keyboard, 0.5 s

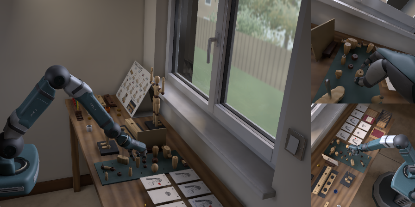R -52 937 1540, 1 94 34, 100 -1 -1, 21, tips 15 22 124, 15 72 125, 7 44 74. Base. Camera 1004, 1 39 92, 100 -4 0

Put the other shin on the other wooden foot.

> f7 x4 thumb 0 4 0 index 0 -4 0
